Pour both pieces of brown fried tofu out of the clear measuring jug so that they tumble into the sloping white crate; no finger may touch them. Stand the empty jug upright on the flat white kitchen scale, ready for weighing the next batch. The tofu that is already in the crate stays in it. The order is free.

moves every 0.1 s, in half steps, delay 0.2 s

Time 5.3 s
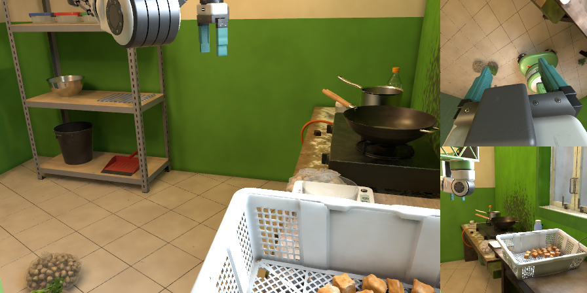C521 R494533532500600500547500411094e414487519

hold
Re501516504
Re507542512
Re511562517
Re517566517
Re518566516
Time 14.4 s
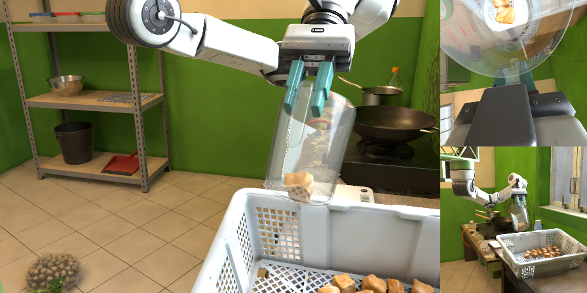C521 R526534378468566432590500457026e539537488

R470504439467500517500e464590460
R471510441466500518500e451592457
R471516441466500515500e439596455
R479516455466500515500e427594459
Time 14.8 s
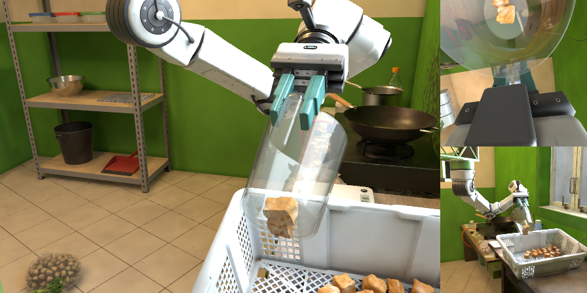C521 R519533364461543419590500457026e533555480

R489512478467500517500e416588468
R503502503469500516500e411576478
R509492524470500514500
R515484534470500514500
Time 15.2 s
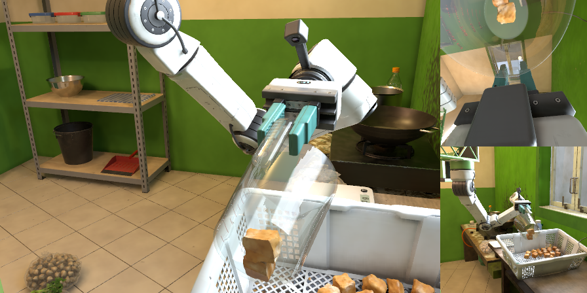C521 R515537355457516411590500457026e518574471

R518476537472500513500
R517470536473500512500
R517466536476500512500
R515464534476502512500
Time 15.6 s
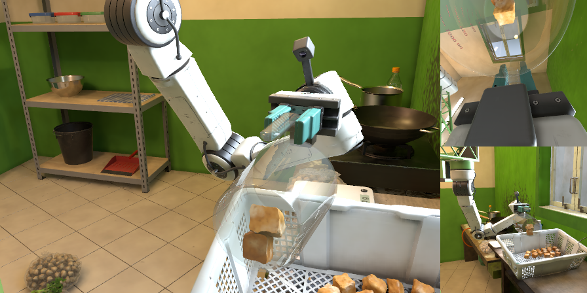C521 R518534361457493410590500457026e501586467

R515460534476502512500
R516462531478500511500
R512468527481500508500e480510485
R508480516487500506500e487508490
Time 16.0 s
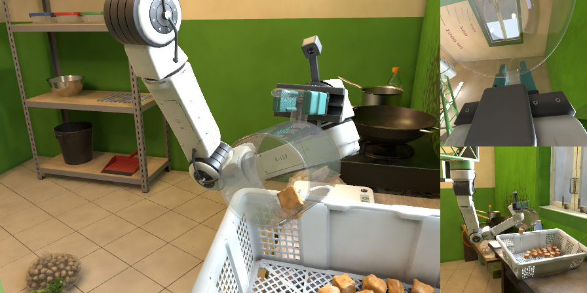C521 R522526369458473413590500456026e494589463

R504490507493500504500e493504495
Re496502498
hold
hold
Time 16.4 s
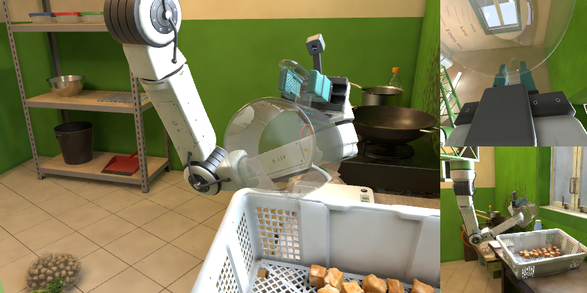C521 R524522373460463416590500457026e491591461

hold
hold
R500500497
hold
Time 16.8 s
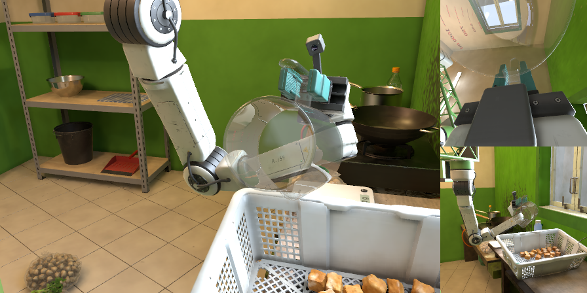C521 R524522373460463416590500457026e491591461

R499498498
hold
hold
hold
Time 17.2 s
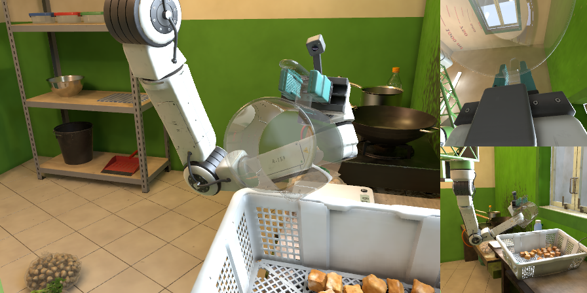C521 R524522373460463416590500457026e491591461

R502496509506500498500
R507492520515500493500
R511490532525500487500
R513492538531500484500
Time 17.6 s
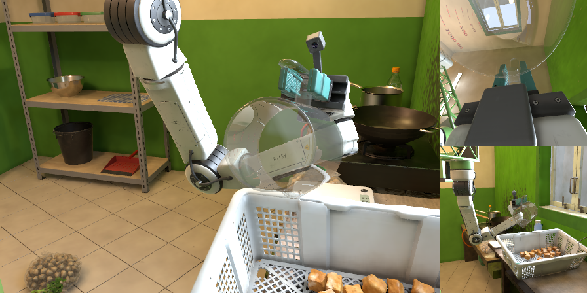C521 R524522374459466415590500457026e492590462

R516494544536500483500
R517496548536500483500
R518500550534500482500
R519506552533500483500
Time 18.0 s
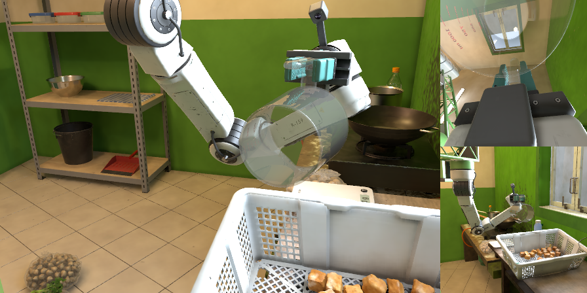C521 R527520382457493410590500457026e505579478

R520512556534500485500
R521516560536500483500e524424566
R523520562536500483500
R525524565536500483500
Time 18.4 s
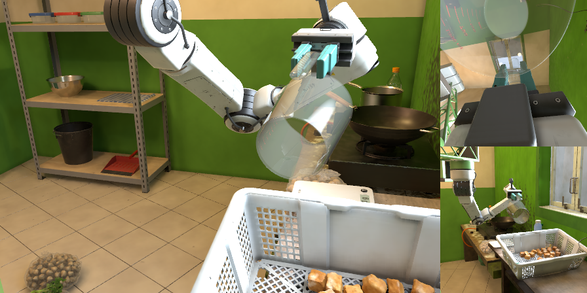C521 R531522394457521412590500457026e514564493

R526532569534500482500
R529538575534500482500
R530544579536500483500
R532548583537500482500
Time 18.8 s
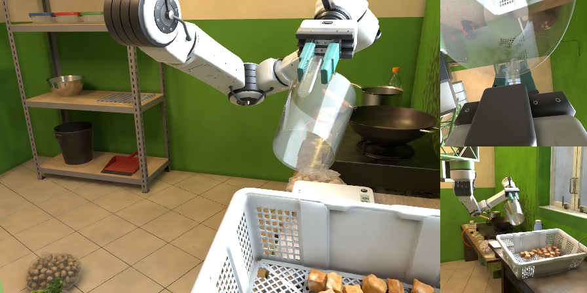C521 R537528408462548421590500457026e516550505

R533556587537500482500
R533562590536500483500
R534566591536500483500e471462537
R537570591536500483500e467442545
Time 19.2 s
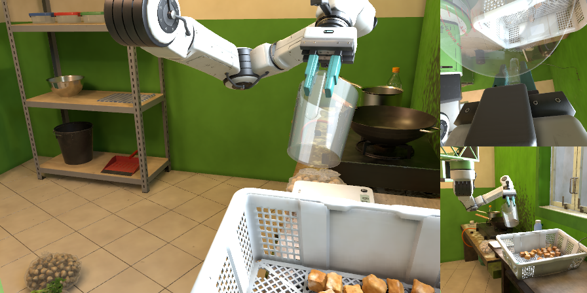C521 R544540426470572437590500457026e513541513

R536576590536500483500e468444540
R533578590534500485500
R532582585534500485500
R531586581533500483500
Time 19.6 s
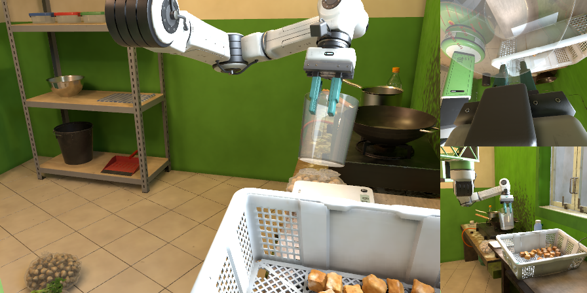C521 R551556446480588458590500457026e506531522

R530590574533500483500
R528594568533500483500e482500507
R524598558534500485500
R519598552531498484500
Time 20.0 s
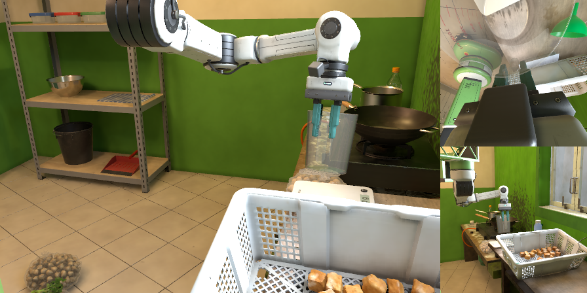C521 R558575463490597480590500457026e500531525

R515592537522498489500
R510580525511500494500e492524494
R507562512505500496500e495522494
R501544504e490532491
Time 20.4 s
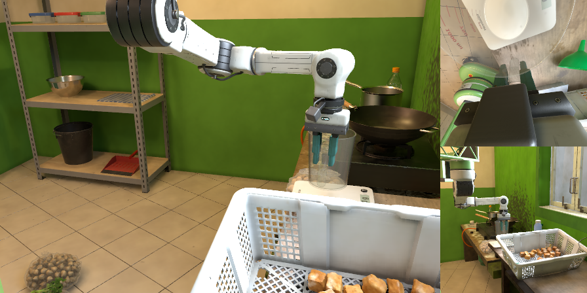C521 R562595472499600498590500457026e497534524

R499528498e494528489
R499514498e499514493
R502506499e503504497
Re502502499
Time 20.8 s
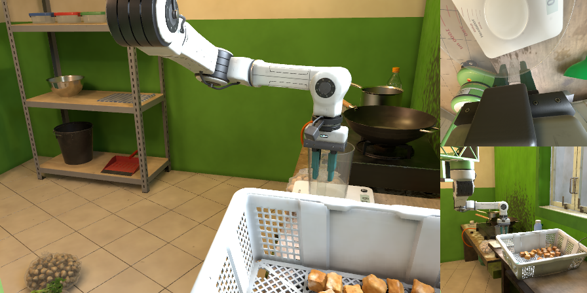C521 R562604474500600499590500457026e495540523

hold
hold
R500502500500500500522
hold
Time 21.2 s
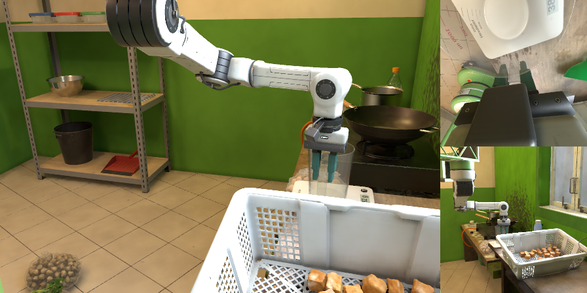C521 R562604474500600500590500457026e496541522

hold
hold
hold
R499500498
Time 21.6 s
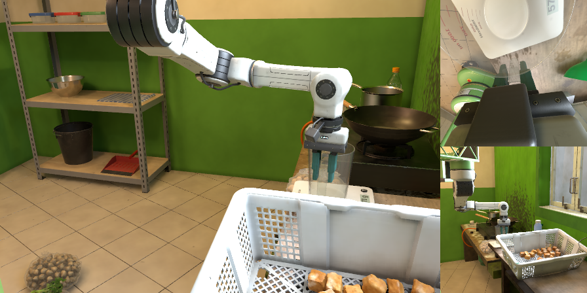C521 R562604474500600500590500457027e496541522

hold
hold
R500484500500500500522
R500458500
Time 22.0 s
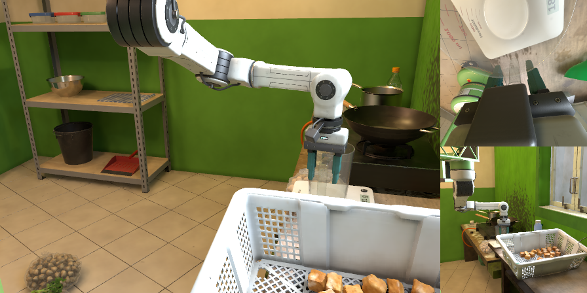C521 R562605473500600500590500457048e496541522

R500430500
R500408500
R500396500e513446515
R500394500e516442513
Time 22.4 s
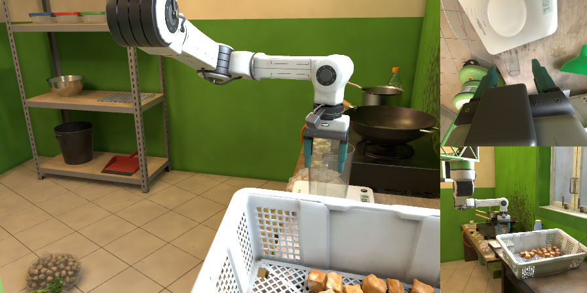C521 R562594473500600500590500457070e496537524

R500408500e515450508
R499432498e511462507
R499460498
R500482500
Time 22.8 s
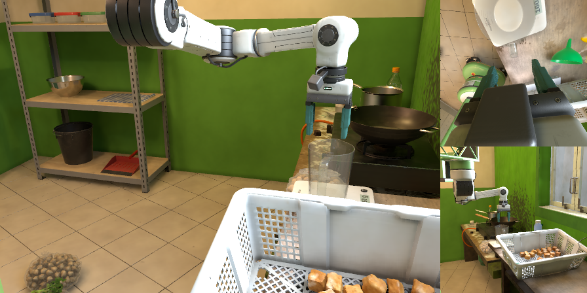C521 R562574474500600500590500457070e499526526

hold
R500500500
hold
hold
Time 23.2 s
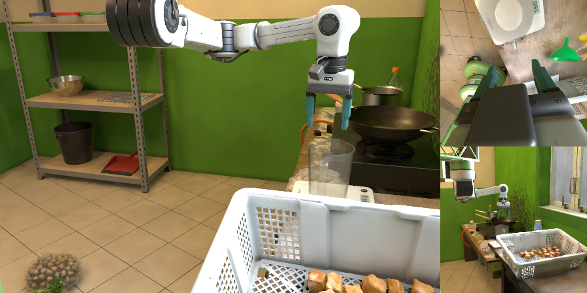C521 R562570474500600500590500457070e500523527

hold
hold
hold
hold
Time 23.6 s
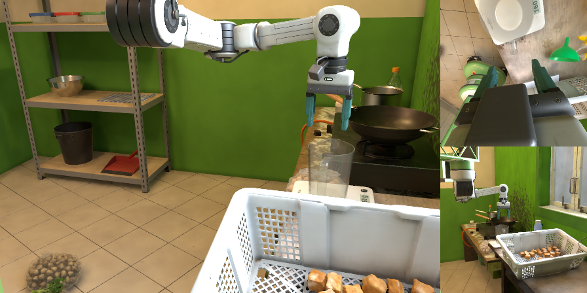C521 R562570474500600500590500457070e500523527

hold
hold
hold
hold
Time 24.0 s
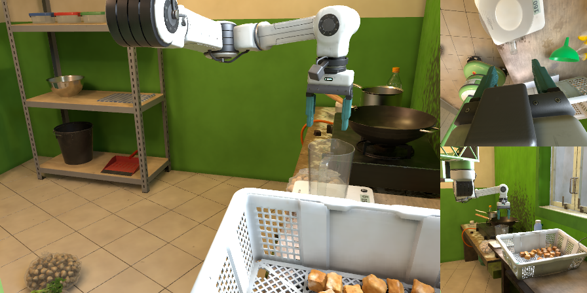C521 R562570474500600500590500457070e500523527

done
